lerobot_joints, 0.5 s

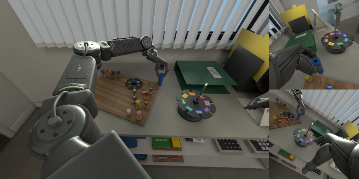R joints -52 144 55 105 120 -36 13, 508 -53 247, -13 12 -98, 71 70 -1, 81, tips 13 -10 103, 18 89 104, 3 90 105, -11 90 102, -24 88 86. L joints 93 65 -99 72 130 -59 -28, 567 355 152, -18 -33 -93, -87 49 0, 20, tips 13 -21 104, 20 -54 106, 5 -54 105, -8 -33 50, -18 -33 44. Torso joints 640. Base. Head 49 45. Camera 107 63 553, 46 54 -71, 76 -65 0
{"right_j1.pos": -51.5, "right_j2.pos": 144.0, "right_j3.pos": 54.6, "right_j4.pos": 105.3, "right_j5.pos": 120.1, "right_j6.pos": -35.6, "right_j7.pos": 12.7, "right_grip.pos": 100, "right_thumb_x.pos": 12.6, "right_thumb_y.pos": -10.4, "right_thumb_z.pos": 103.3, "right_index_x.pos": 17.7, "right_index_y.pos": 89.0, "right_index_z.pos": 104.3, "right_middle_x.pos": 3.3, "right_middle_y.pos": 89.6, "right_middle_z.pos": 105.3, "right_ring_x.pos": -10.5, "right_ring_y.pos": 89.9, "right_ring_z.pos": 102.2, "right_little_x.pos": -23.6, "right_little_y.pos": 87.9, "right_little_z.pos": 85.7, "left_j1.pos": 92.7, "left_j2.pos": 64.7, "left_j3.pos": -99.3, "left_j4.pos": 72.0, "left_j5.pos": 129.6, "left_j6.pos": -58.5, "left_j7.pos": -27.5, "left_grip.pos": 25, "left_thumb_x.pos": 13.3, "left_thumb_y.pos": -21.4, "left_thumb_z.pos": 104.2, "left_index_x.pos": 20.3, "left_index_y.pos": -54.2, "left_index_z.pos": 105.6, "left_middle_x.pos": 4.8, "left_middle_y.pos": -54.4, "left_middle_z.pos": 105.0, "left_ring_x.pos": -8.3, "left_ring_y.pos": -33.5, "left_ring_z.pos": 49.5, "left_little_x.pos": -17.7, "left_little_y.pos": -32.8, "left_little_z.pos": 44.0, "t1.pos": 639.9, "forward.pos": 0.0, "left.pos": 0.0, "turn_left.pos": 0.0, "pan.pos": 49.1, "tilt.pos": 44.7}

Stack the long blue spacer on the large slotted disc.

{"right_j1.pos": -51.5, "right_j2.pos": 144.0, "right_j3.pos": 54.7, "right_j4.pos": 105.3, "right_j5.pos": 120.2, "right_j6.pos": -35.7, "right_j7.pos": 12.7, "right_grip.pos": 100, "right_thumb_x.pos": 12.5, "right_thumb_y.pos": -10.3, "right_thumb_z.pos": 103.3, "right_index_x.pos": 17.8, "right_index_y.pos": 89.0, "right_index_z.pos": 104.3, "right_middle_x.pos": 3.3, "right_middle_y.pos": 89.6, "right_middle_z.pos": 105.3, "right_ring_x.pos": -10.6, "right_ring_y.pos": 89.9, "right_ring_z.pos": 102.2, "right_little_x.pos": -23.7, "right_little_y.pos": 87.8, "right_little_z.pos": 85.8, "left_j1.pos": 105.3, "left_j2.pos": 57.6, "left_j3.pos": -101.3, "left_j4.pos": 81.9, "left_j5.pos": 122.9, "left_j6.pos": -57.7, "left_j7.pos": -5.3, "left_grip.pos": 7, "left_thumb_x.pos": 14.6, "left_thumb_y.pos": -37.1, "left_thumb_z.pos": 99.8, "left_index_x.pos": 19.0, "left_index_y.pos": -45.9, "left_index_z.pos": 103.2, "left_middle_x.pos": 4.5, "left_middle_y.pos": -46.7, "left_middle_z.pos": 101.9, "left_ring_x.pos": -8.4, "left_ring_y.pos": -34.6, "left_ring_z.pos": 48.3, "left_little_x.pos": -18.0, "left_little_y.pos": -34.9, "left_little_z.pos": 42.7, "t1.pos": 639.3, "forward.pos": 0.1, "left.pos": -0.2, "turn_left.pos": 0.0, "pan.pos": 49.0, "tilt.pos": 44.7}
